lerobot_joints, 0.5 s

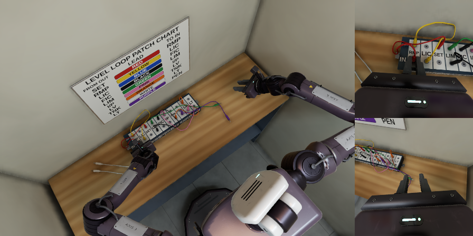R joints 102 101 -113 118 -36 -3 -97, 498 -381 238, 67 24 -71, 34 -94 0, 29. L joints 83 35 -126 94 -17 -46 -48, 597 153 65, 73 0 -69, 1 -100 0, 10. Torso joints 858. Base. Camera 140 148 1319, 34 -17 -93, -57 -82 -5
{"right_j1.pos": 102.0, "right_j2.pos": 100.8, "right_j3.pos": -112.5, "right_j4.pos": 118.3, "right_j5.pos": -36.3, "right_j6.pos": -3.2, "right_j7.pos": -96.7, "right_grip.pos": 26, "left_j1.pos": 82.6, "left_j2.pos": 35.1, "left_j3.pos": -125.8, "left_j4.pos": 94.4, "left_j5.pos": -17.1, "left_j6.pos": -45.9, "left_j7.pos": -47.8, "left_grip.pos": 9, "t1.pos": 858.1, "forward.pos": 0.0, "left.pos": 0.0, "turn_left.pos": 0.0}

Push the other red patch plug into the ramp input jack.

{"right_j1.pos": 102.0, "right_j2.pos": 100.2, "right_j3.pos": -112.6, "right_j4.pos": 117.9, "right_j5.pos": -36.3, "right_j6.pos": -3.2, "right_j7.pos": -96.5, "right_grip.pos": 26, "left_j1.pos": 81.3, "left_j2.pos": 34.2, "left_j3.pos": -126.2, "left_j4.pos": 92.6, "left_j5.pos": -16.6, "left_j6.pos": -44.7, "left_j7.pos": -48.0, "left_grip.pos": 0, "t1.pos": 857.5, "forward.pos": 0.1, "left.pos": 0.0, "turn_left.pos": 0.0}
